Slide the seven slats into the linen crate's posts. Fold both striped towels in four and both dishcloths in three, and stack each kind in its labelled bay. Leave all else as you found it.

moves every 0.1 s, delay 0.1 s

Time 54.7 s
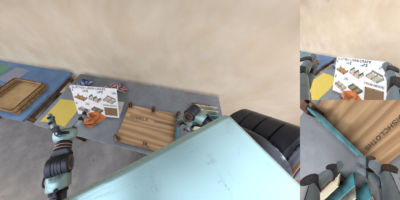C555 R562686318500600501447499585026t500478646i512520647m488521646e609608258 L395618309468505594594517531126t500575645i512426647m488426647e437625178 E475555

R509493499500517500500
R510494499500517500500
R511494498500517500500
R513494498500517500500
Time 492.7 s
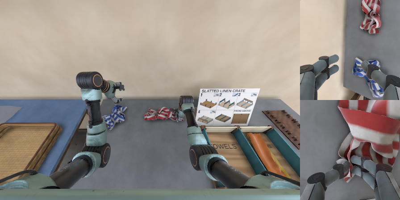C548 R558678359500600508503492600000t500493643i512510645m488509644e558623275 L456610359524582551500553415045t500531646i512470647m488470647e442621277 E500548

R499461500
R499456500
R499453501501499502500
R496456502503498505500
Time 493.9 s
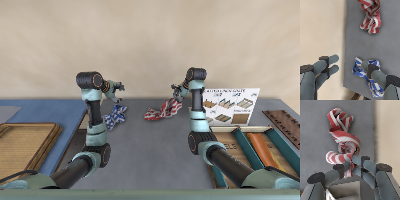C548 R544626368478595522500478597000t500493643i512510645m488509645e557613288 L456610359524582551500553415045t500531646i512470647m488470647e442621277 E500548

R480461513509497508500
R481461513509497508500
R480461513509496508500
R480462513509496508500
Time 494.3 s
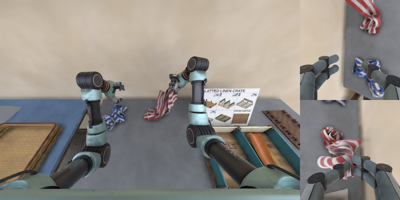C548 R535610375466589532499466594000t500493643i512510645m488509645e555608294 L456610359524582551500553415045t500531646i512470647m488470647e442621277 E500548

R479462514509496508500
R479463515509497508500
R478462516509497508500
R478464515509496508500
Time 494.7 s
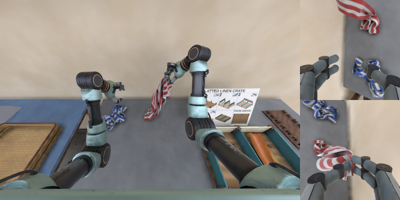C548 R526594381455580541498454589000t500493643i512510645m488509645e553601299 L456610359524582551500553415045t500531646i512470647m488470647e442621277 E500548

R481468513508496507500
R483473511507497506500
R487480508505498505500
R492486505503499503500
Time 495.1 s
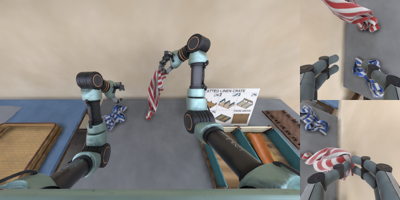C548 R517580388445570546499444583000t500493643i512510645m488509645e551594303 L456610359524582551500553415045t500531646i512470647m488470647e442621277 E500548

R497492502502500502500
R499497500
hold
hold
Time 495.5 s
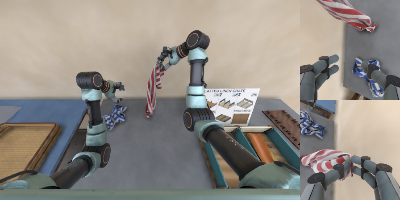C548 R515576389443567548500442581000t500493643i512510645m488509645e551592304 L456610359524582551500553415045t500531646i512470647m488470647e442621277 E500548

L500498499
R500495499e500495500 L500495499e500495500
R501488499e500488500 L500488499e500489500
R501480498e500481500 L500481499e500482500
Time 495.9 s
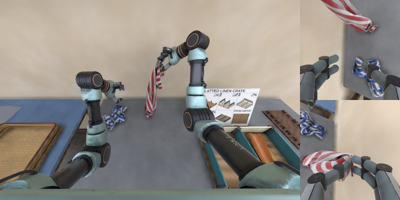C548 R515577389443567548500442581000t500493643i512510645m488509645e551592304 L456609359524582551500553415045t500531646i512470647m488470647e442621277 E500548

R500475498e500477501 L500475498e500478502
R500472498e500474502 L500472498e500476504
R500475499e500476501 L500475499e500477503
R500479499e500479500 L500479499e500479500
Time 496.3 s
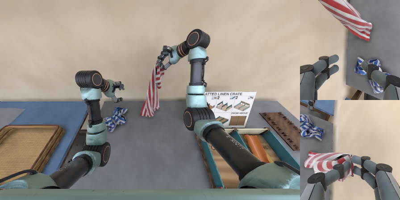C548 R515575389443566548500442581000t500493643i512510645m488509645e551592305 L456608359524582551500553415045t500531646i512470647m488470647e442621278 E500548

R500478499e500478500 L500478499e500479500
R500478498e500478500 L500478499e500478500
R500479498e500479500 L500479499e500479500
R500478499e500478500 L500478499e500479500
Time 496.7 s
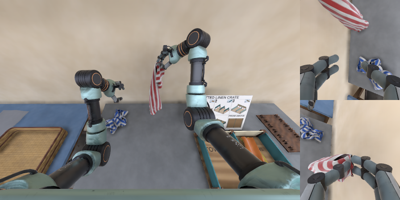C548 R515575389443567548500442581000t500493643i512510645m488509645e551592305 L456608359524582551500553415045t500531646i512470647m488470647e442621278 E500548

R500478499e500478500 L500478499e500479500
R500480499e500480499 L500480499e500479498
R500485498e500484498 L500486499e500483496
L500494498e500491497
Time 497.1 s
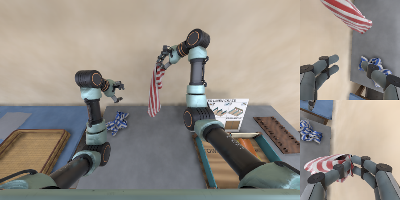C548 R515575389443566548500442581000t500493643i512510645m488510645e551592304 L456608359524582551500553415045t500531646i512470647m488470647e442621278 E500548

hold
L500499499
hold
hold
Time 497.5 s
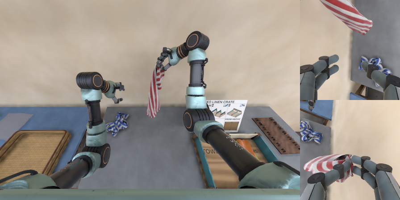C548 R515577389443566548500442581000t500493643i512510645m488510645e551593304 L456610359524582551500553415045t500531646i512470647m488470647e442621277 E500548

hold
hold
hold
hold
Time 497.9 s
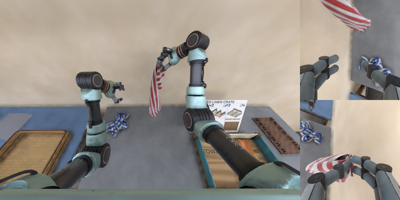C548 R515577389443566548500442581000t500493643i512510645m488510645e551593304 L456610359524582551500553415045t500531646i512470647m488470647e442621277 E500548

hold
hold
hold
hold
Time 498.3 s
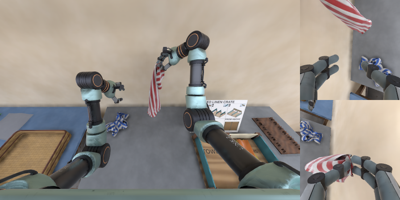C548 R515577389443566548500442581000t500493643i512510645m488510645e551593304 L456610359524582551500553415045t500531646i512470647m488470647e442621277 E500548

hold
hold
hold
hold
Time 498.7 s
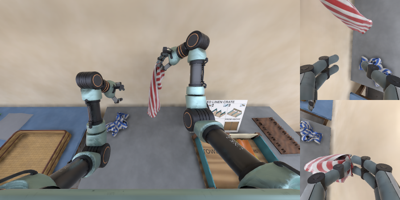C548 R515577389443566548500442581000t500493643i512510645m488510645e551593304 L456610359524582551500553415045t500531646i512470647m488470647e442621277 E500548

hold
hold
hold
hold
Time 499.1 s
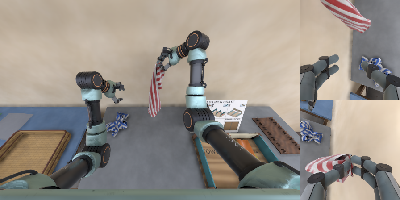C548 R515577389443566548500442581000t500493643i512510645m488510645e551593304 L456610359524582551500553415045t500531646i512470647m488470647e442621277 E500548

hold
hold
hold
hold
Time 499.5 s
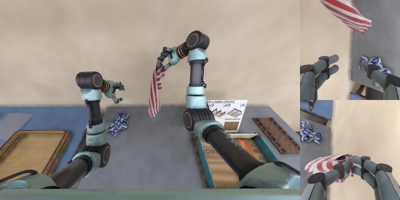C548 R515577389443566548500442581000t500493643i512510645m488510645e551593304 L456610359524582551500553415045t500531646i512470647m488470647e442621277 E500548

hold
hold
hold
hold
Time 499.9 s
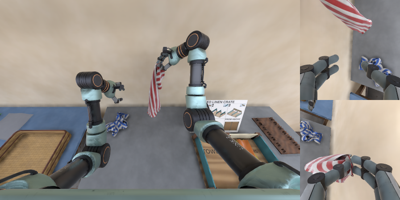C548 R515577389443566548500442581000t500493643i512510645m488510645e551593304 L456610359524582551500553415045t500531646i512470647m488470647e442621277 E500548

hold
hold
hold
hold
hold
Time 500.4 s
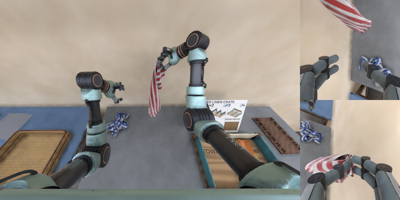C548 R515577389443566548500442581000t500493643i512510645m488510645e551593304 L456610359524582551500553415045t500531646i512470647m488470647e442621277 E500548

hold
hold
hold
hold
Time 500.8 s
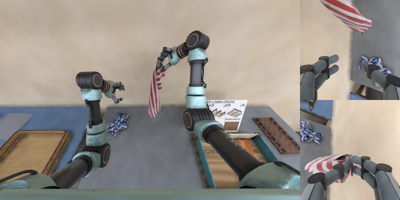C548 R515577389443566548500442581000t500493643i512510645m488510645e551593304 L456610359524582551500553415045t500531646i512470647m488470647e442621277 E500548

hold
hold
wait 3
L501500500500500498500t500499500i500501500m500501500
L501501501499500496500t500491498i500507499m500507498
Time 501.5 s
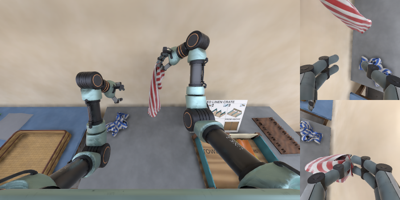C548 R515577389443566548500442581000t500493643i512510645m488510645e551593304 L456610359524582551500553415045t500531646i512470647m488470647e442621277 E500548

L501502503498500494500t500496500i500504500m500504500
R500499499 L501502505498500491500t500492499i500506499m500507499
L502503506497499489500t500483495i500513497m500514497
L503504507497499487500t500501500i500500501m500500501
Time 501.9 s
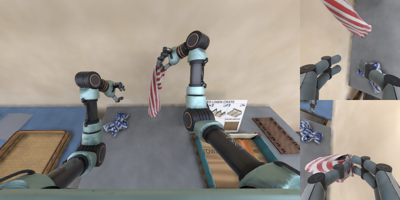C548 R515577389443566548500442581000t500493643i512510645m488510645e551593304 L456611361533581549506550414031t500524645i512476646m488476646e437621278 E500548

L504505509497500486500t500506502i500497501m500496501
L505506509497500486500t500510503
L506505510497499486500
L506506510497499486500
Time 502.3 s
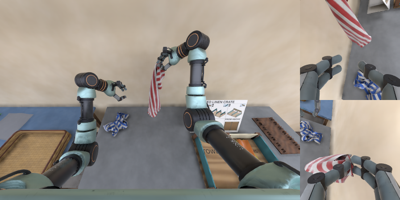C548 R515577389443566548500442581000t500493643i512510645m488510645e551593304 L459613365548575545516543411033t500525645i512476647m488475647e429620278 E500548

L507506511497500486500
L507506510497500486500
L508506511497500486500
L508507511496499487500
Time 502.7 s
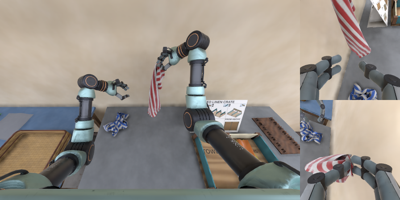C548 R515577389443566548500442581000t500493643i512510645m488510645e551593304 L462616370562566542525534409034t500526646i512475647m488475647e425619278 E500548

L509507511496499487500
L509507512497499486500
L510508513497500486500
L512508513497500486500
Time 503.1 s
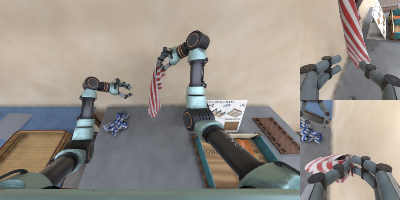C548 R515577389443566548500442581000t500493643i512510645m488510645e551593304 L466619376574555539531524408034t500526646i512475647m488475647e425618279 E500548

L514508514497499486500
L514509514497499487500
L515509514497499487500
L515508514497499487500
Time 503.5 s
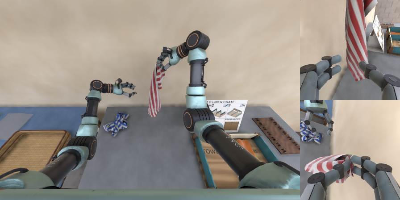C548 R515577389443566548500442581000t500493643i512510645m488510645e551593304 L472622382583541537535512407034t500526646i512475647m488475647e427616282 E500548

L514508513497499488500
L512506512497500490500
L509505508498500493500
L507503505499499495500
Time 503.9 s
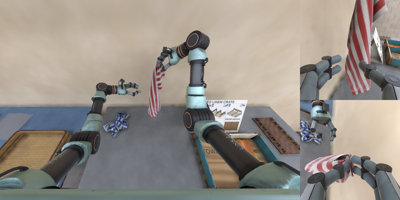C548 R515577389443566548500442581000t500493643i512510645m488510645e551593304 L478625388589529536537502407034t500526646i512475647m488475647e431613287 E500548

hold
L501499499500500499500
L500499499
hold
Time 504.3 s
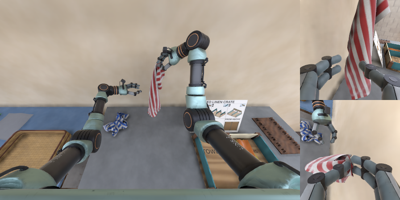C548 R515577389443566548500442581000t500493643i512510645m488510645e551593304 L479626389590526536537500407034t500526646i512475647m488475647e432612288 E500548

hold
hold
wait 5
R500499499502498498500
R500499498504495496500
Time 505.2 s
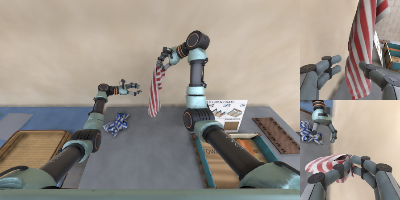C548 R515577389443566548500442581000t500493643i512510645m488510645e551593304 L479626389590526536537500407034t500526646i512475647m488475647e432612288 E500548

R500499498508491494500
R500499499510488492500
R501499499513485489500
R501499498515483488500
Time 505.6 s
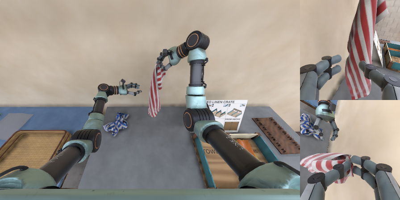C548 R515577389443567548486434574000t500493643i512510645m488510645e551593304 L479626389590526536537500407034t500526646i512475647m488475647e432612288 E500548

R500499498516482487500
R500499499516482487500
R500499499516482487500
R500500499516481487500
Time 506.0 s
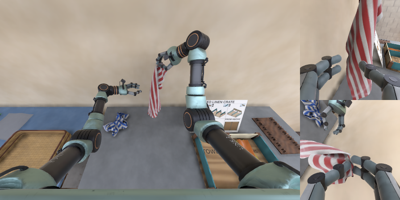C548 R515576389443566548456426551000t500493643i512510645m488509645e551593304 L479626389590526536537500407034t500526646i512475647m488475647e432612288 E500548

R500499498516481486500
R501499498516481486500
R500499498516482487500
R500499499516482487500i500483491
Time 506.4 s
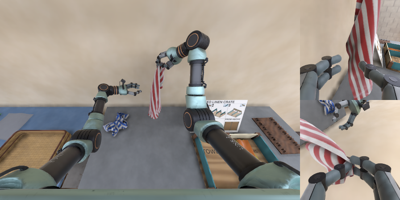C548 R515577389443567548432429518000t500496642i512507644m488507644e551593304 L479626389590526536537500407034t500526646i512475647m488475647e432612288 E500548

R500499499516482487500
R500499499515482487500
R500499498516481486500
R501499498516481486500
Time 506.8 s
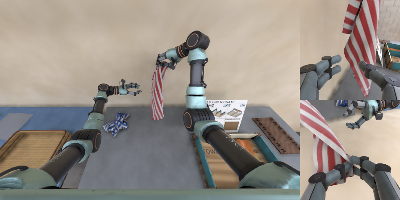C548 R515577389443566548420443483000t500496642i512507644m488507644e551593304 L479626389590526536537500407034t500526646i512475647m488475647e432612288 E500548

R500499498516481487500
R500499499516482487500
R500499499516482487500
R500499499516482487500
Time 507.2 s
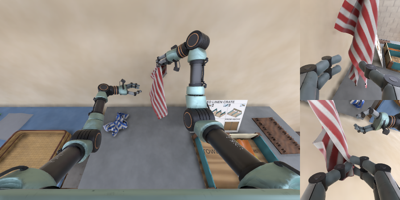C548 R515576389443567548420467450000t500496642i512507644m488507644e551593304 L479626389590526536537500407034t500526646i512475647m488475647e432612288 E500548

R501499499516482487500
R501499498516482487500
R500499498514483488500m500482492
R500499498512486490500
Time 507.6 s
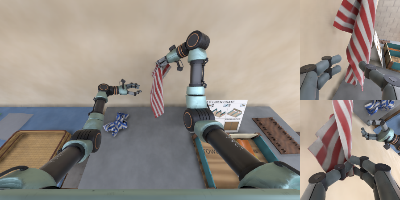C548 R515576389443566548433496426000t500496642i512507644m488507644e551593304 L479626389590526536537500407034t500526646i512475647m488475647e432612288 E500548

R500499499509490492500
R500500499506493495500
hold
R501499498501499499500
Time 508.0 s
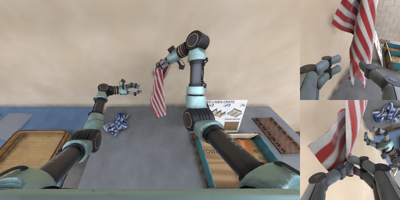C548 R515577389443567548447514417000t500496642i512507644m488507644e551592304 L479626389590526536537500407034t500526646i512475647m488475647e432612288 E500548

hold
hold
hold
hold
